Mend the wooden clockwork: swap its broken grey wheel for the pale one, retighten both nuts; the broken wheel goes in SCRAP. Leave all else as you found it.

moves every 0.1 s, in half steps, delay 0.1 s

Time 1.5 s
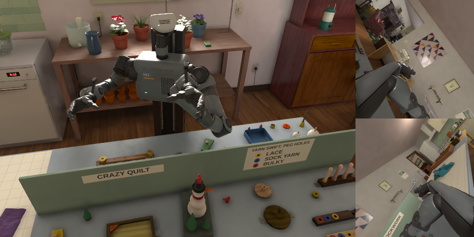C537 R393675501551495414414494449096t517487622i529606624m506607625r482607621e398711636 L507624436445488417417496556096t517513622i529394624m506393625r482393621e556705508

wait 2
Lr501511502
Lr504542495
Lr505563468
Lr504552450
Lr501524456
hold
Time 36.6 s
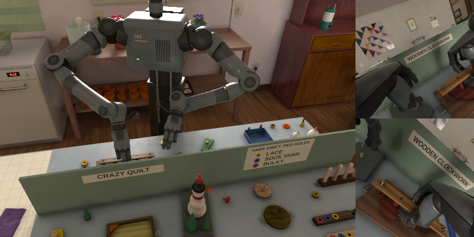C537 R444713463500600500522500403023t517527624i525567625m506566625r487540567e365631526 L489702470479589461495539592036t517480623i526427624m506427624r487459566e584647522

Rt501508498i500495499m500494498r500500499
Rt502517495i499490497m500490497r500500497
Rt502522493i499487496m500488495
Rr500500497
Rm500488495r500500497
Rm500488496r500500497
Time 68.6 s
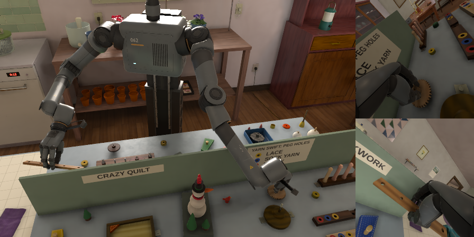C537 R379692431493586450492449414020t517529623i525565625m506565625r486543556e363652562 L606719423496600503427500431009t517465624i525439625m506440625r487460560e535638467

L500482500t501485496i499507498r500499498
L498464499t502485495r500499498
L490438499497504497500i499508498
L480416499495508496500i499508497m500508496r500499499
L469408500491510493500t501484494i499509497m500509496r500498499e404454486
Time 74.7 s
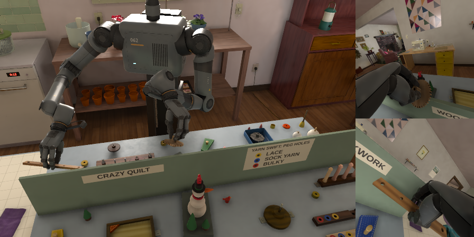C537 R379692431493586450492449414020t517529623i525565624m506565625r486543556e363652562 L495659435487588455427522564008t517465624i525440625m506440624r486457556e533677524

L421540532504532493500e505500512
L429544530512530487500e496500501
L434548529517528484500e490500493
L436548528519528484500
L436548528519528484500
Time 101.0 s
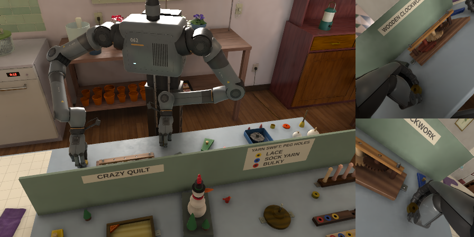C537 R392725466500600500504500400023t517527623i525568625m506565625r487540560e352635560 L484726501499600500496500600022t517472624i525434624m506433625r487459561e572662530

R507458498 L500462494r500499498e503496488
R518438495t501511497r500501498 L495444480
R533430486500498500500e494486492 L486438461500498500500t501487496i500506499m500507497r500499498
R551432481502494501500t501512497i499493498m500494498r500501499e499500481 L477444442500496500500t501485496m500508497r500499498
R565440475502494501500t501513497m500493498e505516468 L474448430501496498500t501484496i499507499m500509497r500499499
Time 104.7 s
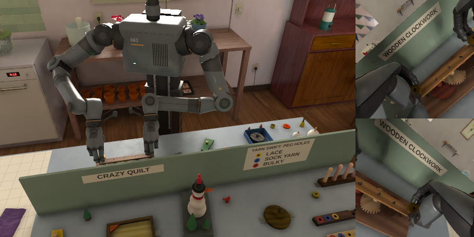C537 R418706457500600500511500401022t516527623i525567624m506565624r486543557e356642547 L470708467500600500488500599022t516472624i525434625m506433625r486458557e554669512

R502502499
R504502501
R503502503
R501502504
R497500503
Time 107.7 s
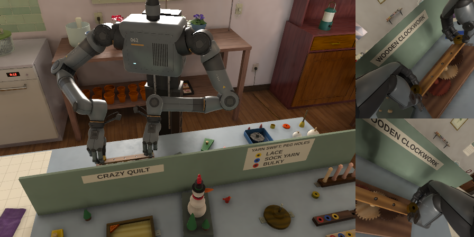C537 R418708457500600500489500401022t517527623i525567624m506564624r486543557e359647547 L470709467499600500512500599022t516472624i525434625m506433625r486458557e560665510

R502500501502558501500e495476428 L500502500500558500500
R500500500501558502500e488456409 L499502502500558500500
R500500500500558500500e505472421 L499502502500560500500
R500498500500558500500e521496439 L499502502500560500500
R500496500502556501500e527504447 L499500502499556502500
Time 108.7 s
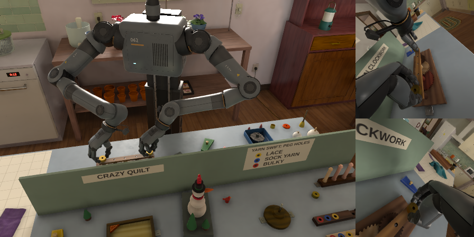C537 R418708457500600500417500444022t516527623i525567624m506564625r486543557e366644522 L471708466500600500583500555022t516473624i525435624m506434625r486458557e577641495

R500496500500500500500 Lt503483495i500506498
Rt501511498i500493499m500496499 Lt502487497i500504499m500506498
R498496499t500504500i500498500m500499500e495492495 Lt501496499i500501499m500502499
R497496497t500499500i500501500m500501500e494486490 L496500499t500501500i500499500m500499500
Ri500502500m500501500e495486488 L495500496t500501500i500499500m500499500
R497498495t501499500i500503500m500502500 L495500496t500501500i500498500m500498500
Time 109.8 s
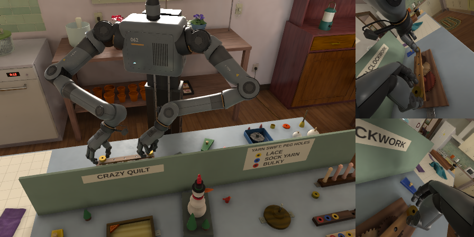C537 R417707455500600500417500444038t516518624i526574624m506572625r487542559e365639517 L469708465499600500583500555037t516482624i526429624m506428625r487458559e576642494

R485500465r500499505e499472475 L485502465t500498500m500499500r500501505
R473500470r500499504e493466481 L473500470r500501504
R462500481t500505500e485464494 L461500483t501492500
R457502505t499506500r500500501e478472511 L457498507t504490500r500500501
R461502527t498506500r500500501 L459498528t506489500
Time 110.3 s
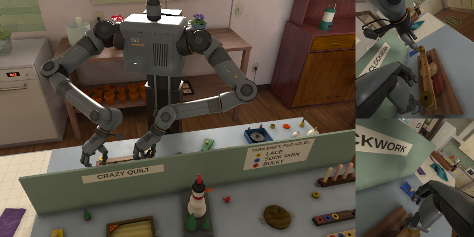C537 R413707447500600500417500444043t519515623i526575624m506575625r487540566e364632512 L466709457500600500583500555046t512488623i526426624m506425625r487460566e571643489

R478502544t495504500 L477498546500500500500t507494500
R501500548t496500500 L501498548t506500500
R525500536t496497500 L525500536
R541502518t498495501 L539502515t499504501
R545502496t500493501 L539502494t497504501e531476509
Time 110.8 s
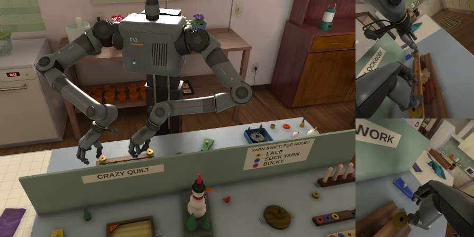C537 R409707456500600500417500444033t516525623i526575624m506575625r487540567e360630517 L462708466500600500584500555034t520477623i526426624m506425625r487460566e570646492

R539500478t503492501e526506466 L533502478t496505501e523472498
R523502461t507496501e523492463 L519504462t495504500
R503502453t506500500e514488473 L501504452t494500499
R479502463t505503500 L480502461
R462502481t503505500 L460498479t498494499
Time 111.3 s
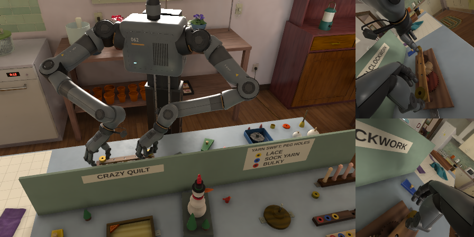C537 R416707451500600500417500444045t516513624i526575624m506575625r487540567e365630509 L469709461500600500583500555045t516487624i526426624m506425625r487460566e575641491

R458500503t501505500 L456496502t500493500
R463500523t499505500 L460496524t503493500
R479500538500500500500t496503500 L477498539t506495500
R498500545t495500500 L495498546t507500501
R520500539t495497500 L518500538t505504501
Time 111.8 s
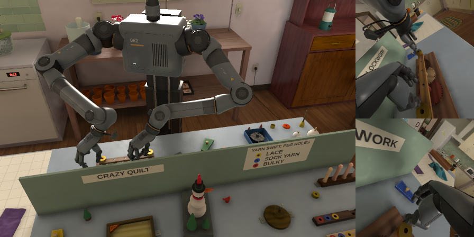C537 R407708451500600500417500444035t521523623i526575624m506575625r487540567e361627514 L460709461500600500584500555033t513475622i526426624m506425625r487460566e568646489

R539500525t496494500 L537502523t503505501
R547500503t499492501 L542502499t501507501
R547500482t501491501 L539502480t499507501
R531500463t506494501 L525502463t497506500
R508502455t506499500 L507504454t495502500
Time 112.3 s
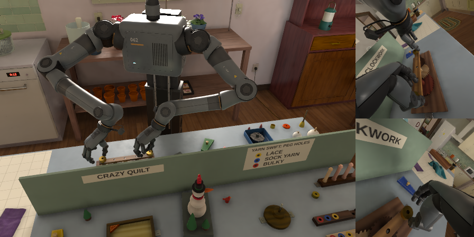C537 R415707456500600500417500444042t511516623i526575624m506575625r487540567e363629512 L467709466500600500584500555040t522482624i526426624m506425625r487460566e575643493

R484502462t505502500 L482502460t495498500e480496474
R465502478t503504500 L463500475t497495500e471504471
R459502499t502504500 L455498498t499493499e468516481
R462500518t500505500 L457496519t503491499
R475500537t497504500 L470496540t507492500
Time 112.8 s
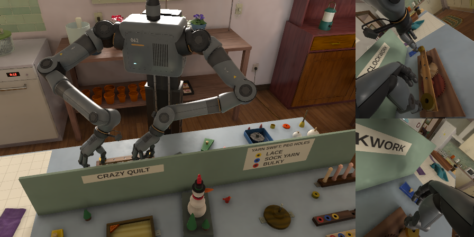C537 R411708447500600500417500444043t521515624i526575624m506575625r487540567e363628510 L464709457500600500583500555044t510486623i526426624m506425625r487460566e570642488

R491500547t495501500 L489496549t508498501
R515500544t495498500 L513498541t506503501
R538500529t496495500 L532502526t503505501
R548500505t498493500 L540502505t501505501
R549502489t500492501 L541502488t499505501
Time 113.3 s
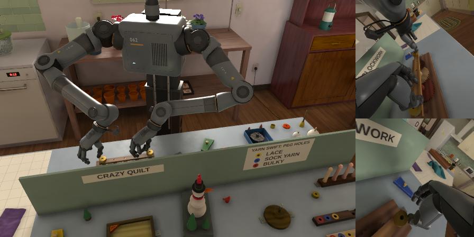C537 R409708457500600500417500445034t515524623i526575624m506575625r487540567e360627514 L463709467500600500584500555035t520477623i526426624m506425625r487460566e571645491

R540502490t504494501 L534502491t497505500
R529502502t505499501 L527502499t496503500
R515500506t503501500e508496488 L513502506t497501500
R504500507t502503500e501488490 L501500504t498499500
Re499492496
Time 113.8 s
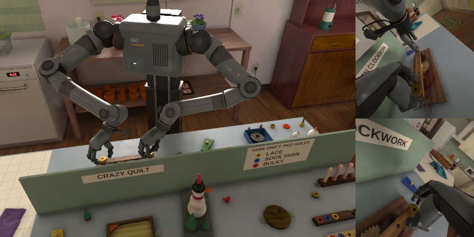C537 R419708456500600500417500444042t516516624i526575624m506575625r487540567e365629509 L471709466500600500583500555041t518483624i526426624m506425625r487460566e578641495

Rt500502500
hold
L500500500
hold
R500498500 L491498495
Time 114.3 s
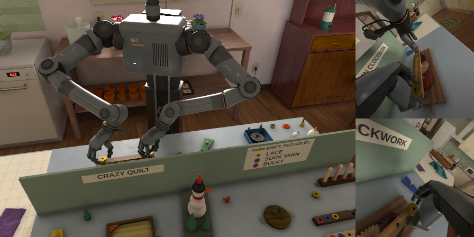C537 R418708456500600500417500444040t517519624i526575624m506575625r487540567e365628509 L471709466500600500583500555040t516482624i526426624m506425625r487460566e577641495

R500496500500496500500 L485498487500498500500
R498498499500480500500 L491500473500484500500
R498500499500462500500 L501500461500470500500
R498498499500444500500 L495498459500466500500t500495499
R500500500501430498500 L481498464500464500500t501492499
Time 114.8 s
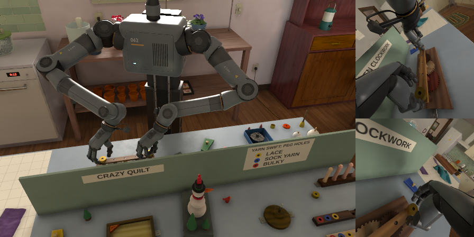C537 R418708456500600500426500432040t517519624i526575624m506575625r487540567e363626510 L470709461500600500577500564045t516487624i526426624m506425625r487460566e575644494

R498500499499424498500 L471498477500464500500t503491499e461538498
R496500501498424499500 L466498497499464502500t505491499
R496500501498424499500 L466498518499462502500t506494500
R498498501501424498500 L474498532500462500500t506499501
R499498502501424498500 L497498534500462500500t504501501
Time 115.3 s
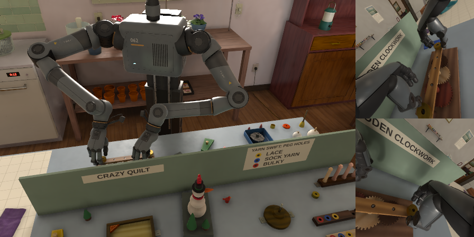C537 R418708456499600500487500401040t517519624i526575624m506575625r487540567e354614518 L463709457499600501552500586034t516476622i526426624m506425625r487460566e565655496

R502498501501428498500 L517500530500464500500t500503501
R502500499501444498500 L539502517500464500500t498504500e506514531
R499500496498464499500 L553502504500464500500e519504528
R499500496498482499500 L557502491501466498500e520500526
L556502476501466498500t495499500e513500520
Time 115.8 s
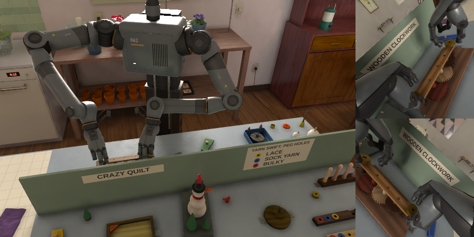C537 R418708457500600500543500410040t517519624i526575624m506575625r487540567e353603519 L468709464499600500520500598040t521483624i526426624m506425625r487460566e563661504

L543502466501464498500t495495500e497506510
L519502462501464498500t496493499
L490502468500466500500t500497500
R498500501 L471500477500466500500
L463498490501464498500t502501500
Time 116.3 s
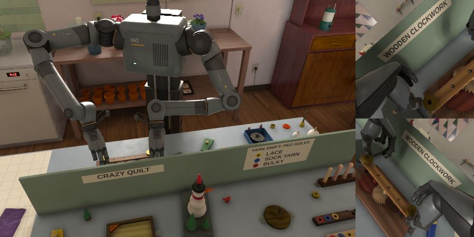C537 R418708456500600500545500411040t517519624i526575624m506575625r487540567e353602518 L476710456499600500486499599038t515480623i526426624m506425625r487460566e559664507

L457498505500464500500
L469498521500464500500t504505501e436522505
L487500534500466500500
L512500541500466500500t500503500
L528500543501466498500t499500500
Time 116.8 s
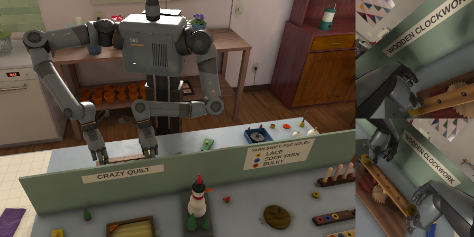C537 R418708456500600500545500411040t517519624i526575624m506575625r487540567e353602518 L468709458499600500454499589039t518481624i526426624m506425625r487460566e542671508

L515498535501468498500
L499498527502472499500t493501500e448524567
L496498513500476500500t495500500e439522577
L499500504500480500500t499500500e453512556
L500500500
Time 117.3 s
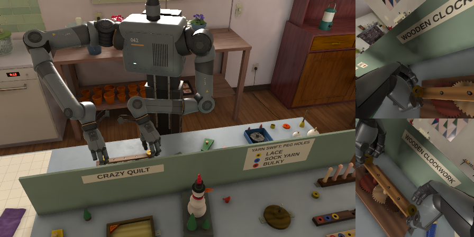C537 R418708457500600500545500411040t517519624i526575624m506575625r487540567e353602518 L471709466499600500431499572039t516481624i526426624m506425625r487460566e532677523

hold
hold
hold
Rt500503500i500498500m500496500 L500502500t501496500i500502501m500503500
Rt500505500i500496500m500494500 L500504500t501494500i500504501m500505500
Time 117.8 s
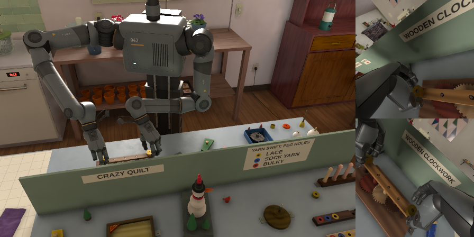C537 R418708457500600500545500411040t517519624i526575624m506575625r487540567e353602518 L471709466499600500428499569039t516481624i526426624m506425625r487460566e530677526

R500502500t500505500i500496500m500494500 L500504500i500504500m500505500
R500504500t500505500i500496500m500494500 L500504500t500495500i499507500m500505500
R500504500t500499500i500496501m500494500 Lt500495500i499506500m500505500
R501504498t500499500i500496501m500494500 L500500500500502500500t499500500i499506500m500505500
Ri500495500m500494500 L500500500500506500500t500501500i500501500m500505500
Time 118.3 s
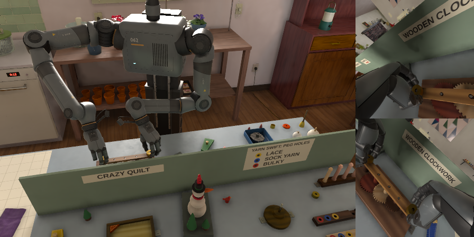C537 R418708457500600500545500411028t517523624i526569625m506566625r487540567e353602518 L471710466499600500428499569026t517475624i525433625m506432625r487460566e530677526

R500502500502502501500i499493500m500499500 L500500500500508500500t500493498i500505498m500502499
R499500502502506501500i499493499m500501499 L500500500500514500500t502479494i499511497m500507497r500500498
R499500502500510500500i499493500 L499500502500522500500t502472491i499514496m500510495r500500497
R499502502500516500500t500509498i500496498m500494498 L500500500500534500500t502474492
R499502502500522500500t502522495i499489496m500488496r500500497 L500500500500542500500t502472490i499515495m500512495r500500497
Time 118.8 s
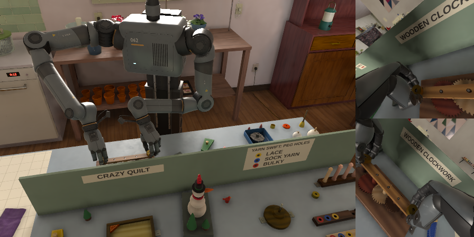C537 R418708456500600500541500409026t517521624i525563625m506564625r487540567e353604519 L470710466499600500436499577022t518473623i525434625m506435624r487460565e534677525

R499502502500532500500t503533489i499483493m500483493 L500500500498546499500t502469488i499517494m500513494r500500497
R498500501500540500500t504535488i499482493m500482492r500500497 L500500500498546499500t501466486i498519493m500514493
R498500501500534500500t504534487i498481492m500481491r500500497 L500498500500534500500m500514494r500500497
R498500501500522500500r500500497 L501498498499522502500
R500500500500498500500r500500497 L500500500500500500500t499467486r500499497
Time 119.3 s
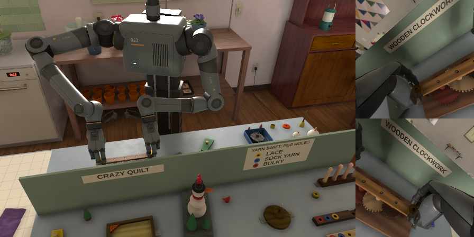C537 R418708456500600500514500401021t516525623i525562625m506563625r487540563e352610521 L471710467500600500469500595020t521472623i525435625m506436624r487460561e546674523

Rr500500497
hold
Ri498482493r500501497 L500500500500500500500t498467487r500499499
hold
Lt499470489i499517495m500513495r500499499
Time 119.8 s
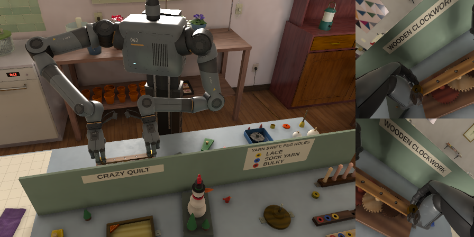C537 R418709456500600500515500401021t517525623i525561625m506562625r487541559e352610521 L471710467500600500468500595020t520472623i525435625m506436624r487459558e545674523

Rr500501499 Lt499486496i499508498m500506498
Lt501500500i500499500m500500499r500501501
Lt500501500m500499500r500501501
Lt500501500i500499500m500498500
Lt499501500i500498500m500498500
Lt499503500i500496500m500496500
Lt497508500i501492500m500492500r500501504
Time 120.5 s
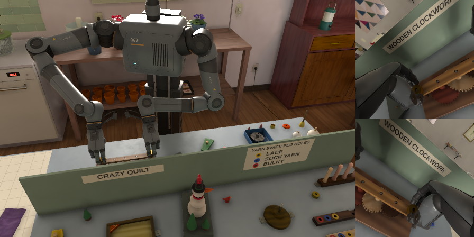C537 R418709456500600500515500401021t517525623i525562625m506563625r487542557e352610521 L471710467500600500469500595026t521475624i525432625m506433624r487459558e545674523

Lt497507500i501494500r500501505
Lt497504500r500501506
Lr500500505
Lt499499500r500500504
hold
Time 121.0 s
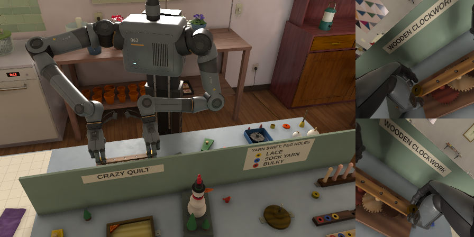C537 R418709456500600500515500401021t517525623i525562625m506563625r487542557e352610521 L471710467500600500469500595040t517482624i526425625m506425624r487460565e546674523

hold
L500498500
R498500499500508500500 L500488500
R498500499500518500500 L500472500
R498500501499532502500 L505460497497498503500
R499500502499542502500 L510452493492494506500
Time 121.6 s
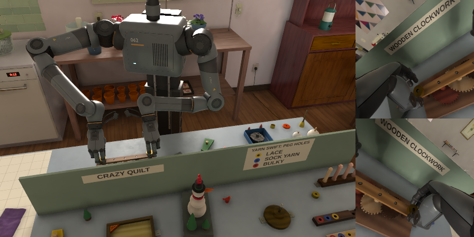C537 R418709456500600500509500400021t517525623i525561625m506562625r487542557e352611521 L471707467500600500469500595039t517481624i526425625m506425624r487460566e545674523

R499500502500548500500 L521454485485490510500
R499500502500550500500 L529460479479486515500e531492507
R499500502502548501500 L531464478477484516500e537490508
R499500502502548501500 L531464478474482518500
R499500502500550500500 L529466477474482518500
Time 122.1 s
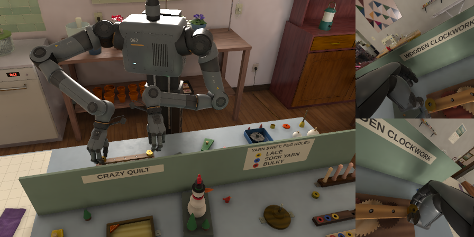C537 R418708456500600500466500406021t517525623i525562625m506563625r487542557e356620518 L476695461490598485459510591039t517481624i526425625m506425624r487460566e551673524

R499500502500548500500 L529468477477484516500
R501500502502538501500 L524474482482488514500
R501500502502526501500 L515484490488492507500
R501500502500518500500m500480490r500501500 L507490496493496504500
R501500504500516500500 L505492497495496505500
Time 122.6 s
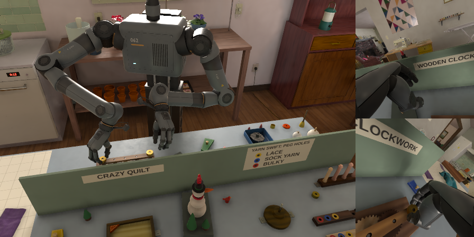C537 R418708456500600500432500426021t517525623i525562625m506563625r487542557e361626513 L482687455480592465446520582039t517481624i526425625m506425624r487460566e558671528

R501500504500514500500 L507494496495496503500
R501500502500516500500 L507492496495496503500
R501500502502526499500 L505494497495498503500
R501500504502538499500e522504475
R503500505500544500500e527492462
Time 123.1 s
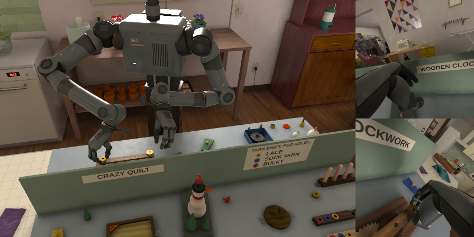C537 R418708456500600500420500440021t517525623i525562625m506563625r486543557e364630511 L484685454478589460443521579039t517481624i526425625m506425624r487460566e559670529

R503500503500548500500e530488460
R503500503502548499500e531488463
R503500503502548499500e531488465
R503500503500548500500e528486466
R505500504500548500500e526492474
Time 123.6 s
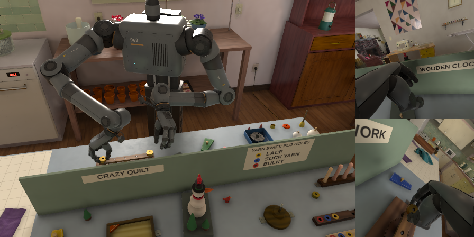C537 R417708456500600500402500481021t517525623i525562625m506563625r486543557e372627501 L484685454478589460443522579039t517481624i526425625m506425624r487460566e559670529

R505500504502542499500e519496483
R505500504502530499500e514492485
R505500504501518498500
hold
hold
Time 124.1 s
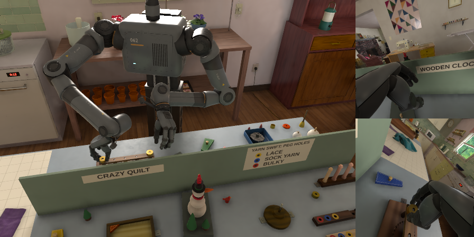C537 R417708456499600500401499515021t517525623i525562625m506563625r486543557e376625496 L483685454478589460443522579039t517481624i526425625m506425624r487460566e559670529

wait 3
L503498503
hold
hold
R502498501500500500500 L502500501
hold
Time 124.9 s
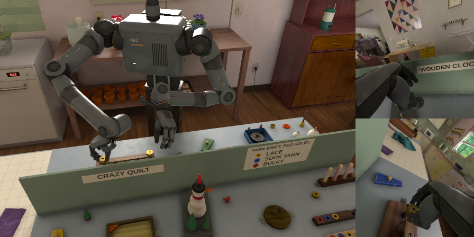C537 R417708456499600500401499516021t517525623i525562625m506563625r486543557e376625496 L484685454478589460443522579039t517481624i526425625m506425624r487460566e559670529

hold
hold
hold
R500500500500500500500
hold
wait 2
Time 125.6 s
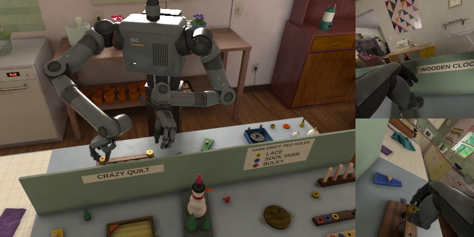C537 R417708456499600500401499516021t517525623i525562625m506562625r486543557e377625496 L484685454478589460443522579039t517481624i526425625m506425624r487460566e559670530

R504500501501496498500t501521494i499489496m500487494
R506500502501492498500t500504499i500498499m500498499
R506500502501490498500t500499500i500501500m500501500
R506500502501486498500t500498500i500501500m500501500
R504500501498474499500t500498500i500501500m500501500
R504500501498458499500t499497500i500501500m500501500
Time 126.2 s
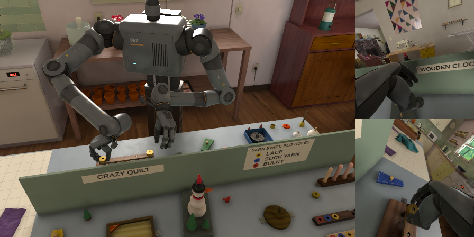C537 R417708456500600501400500509025t518523623i525565625m506565625r486543557e376624496 L484685454478589460443522579039t517481624i526425625m506425624r487460566e559670529

R502500501500438500500t499494500i501508500m500508500r500499503
R502500499500422500500i501511499m500512499r500499505
R502500499500414500500t500498500i501509499m500509499r500499505
R500500500498412499500i500503499m500503499r500499505
R498500501499414498500i500499500m500499500r500499505
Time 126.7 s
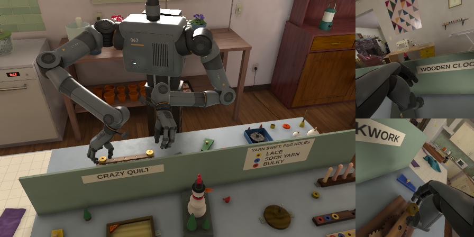C537 R418709456499600500413500450042t517518623i526576625m506576624r487542561e370616498 L484685454478589460443522579039t517481624i526425625m506425624r487460566e559670530

R500498500501414498500r500499504
R500498500500414500500
R500500500498414499500
R501500498498414499500
R500500500500418500500
